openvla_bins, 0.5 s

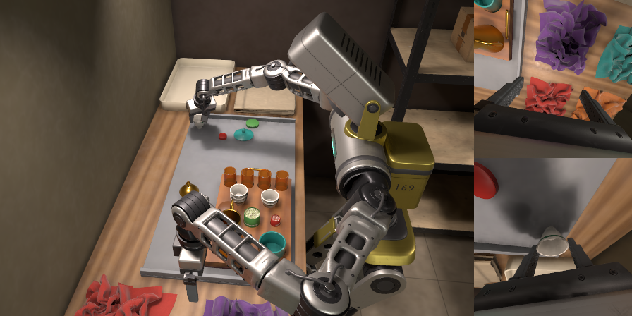R -159 -168 1752, -17 43 89, -92 26 -31, 57. L -88 261 947, 0 76 65, -10 64 -76, 110. Base. Camera 1063, 0 -76 -65

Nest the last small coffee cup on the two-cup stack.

152 130 74 128 132 131 117 128 128 128 128 128 128 255 128 128 128
